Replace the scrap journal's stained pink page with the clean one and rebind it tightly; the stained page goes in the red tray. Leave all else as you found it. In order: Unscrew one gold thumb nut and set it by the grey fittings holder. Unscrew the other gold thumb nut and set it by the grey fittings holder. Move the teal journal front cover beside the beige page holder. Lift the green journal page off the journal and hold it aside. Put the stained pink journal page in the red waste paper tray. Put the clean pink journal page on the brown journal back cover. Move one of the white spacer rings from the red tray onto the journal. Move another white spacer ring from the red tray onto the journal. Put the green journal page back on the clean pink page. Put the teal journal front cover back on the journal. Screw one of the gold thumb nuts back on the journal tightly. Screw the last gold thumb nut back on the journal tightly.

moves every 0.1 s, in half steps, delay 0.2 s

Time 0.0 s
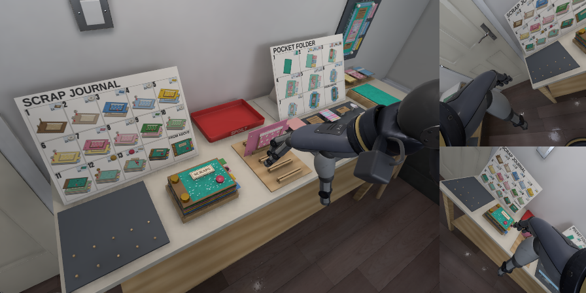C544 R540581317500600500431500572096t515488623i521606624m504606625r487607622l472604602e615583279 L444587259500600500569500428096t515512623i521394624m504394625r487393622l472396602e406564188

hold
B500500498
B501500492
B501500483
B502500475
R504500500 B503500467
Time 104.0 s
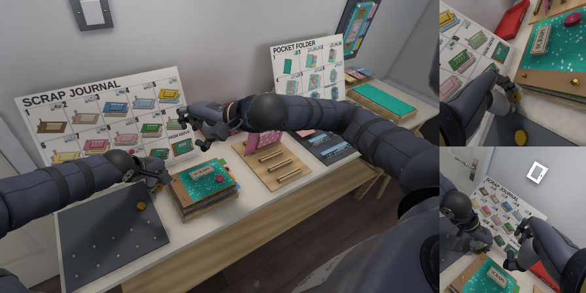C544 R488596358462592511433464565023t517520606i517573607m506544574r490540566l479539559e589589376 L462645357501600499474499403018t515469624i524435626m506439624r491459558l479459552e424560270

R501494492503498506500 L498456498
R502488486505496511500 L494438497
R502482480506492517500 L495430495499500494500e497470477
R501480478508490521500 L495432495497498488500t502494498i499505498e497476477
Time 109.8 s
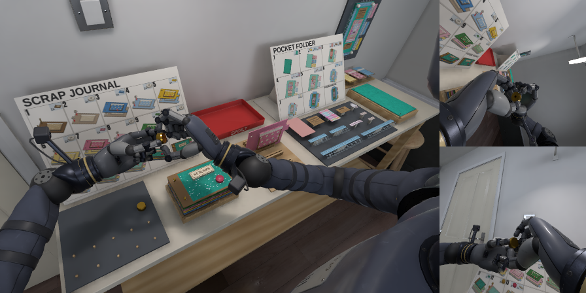C544 R472586345404529506477414546012t517528606i517566607m506544574r490540566l479539559e593628353 L472586344595469494486475404017t516469624i524436626m506439624r490457557l478459552e426604243

Rt499496499i500498498m500500499r500500499l500500499
Rt500499498i501495498m500500497r500500497l500500497
Rl501500497
Rt501503499i501495499m500500497r500500497
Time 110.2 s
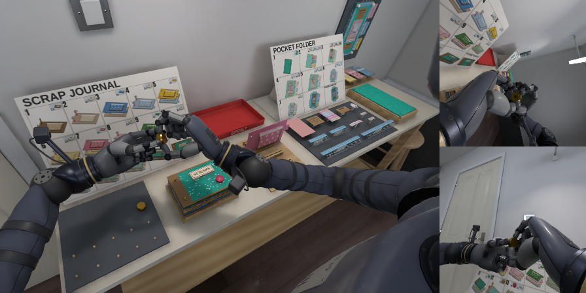C544 R472586345404529506477414546013t517526606i518564607m506544574r490540566l479539559e593628353 L472586344595469494486475404017t516469624i524436626m506439624r490457557l478459552e426604243

Rm500500497r500500497l501501498
Rm500500497l500500498
Ri501495498m500500497r500500497l500500498
Rm500500497r500500497l500500498
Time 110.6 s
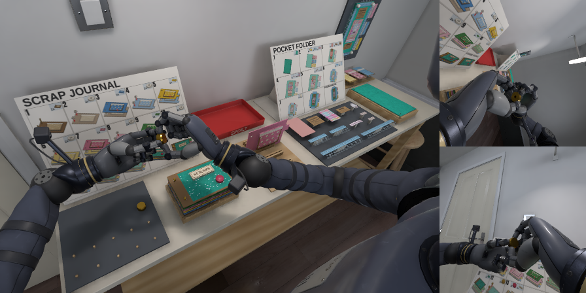C544 R472586345404529506477414546010t517528606i518563608m506544569r490540562l479540556e593628353 L472586344595469494486475404017t515469624i524436625m506439624r490457557l478459552e426604243

Rm500500497l500501498
Rm500500497r500501498l500501498
Rt500502500 Lt501496499i500503499
Ri501494498m500501498r500501498l500501499 Lt500499500i500501500m500501500
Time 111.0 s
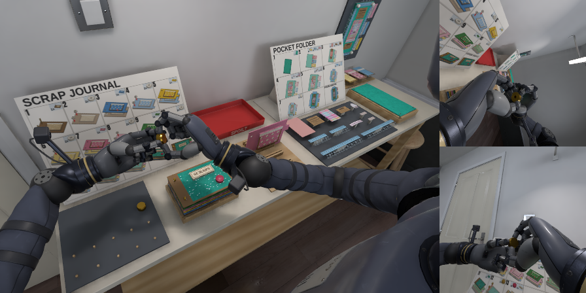C544 R472586345404529506477414546010t518528606i518563608m506544565r490540559l479540553e593628353 L472586344595469494486475404017t515470624i524436625m506439624r490457557l478459552e426604243

Rl500501499 Lt500501500i500499500m500499500
Rr499501499 Lt500502500i500497500m500497500
Ri500494497r499501499 Lt500503500i500496500m500495500
Lt500506500i500494500m500492500r500501501l500501501
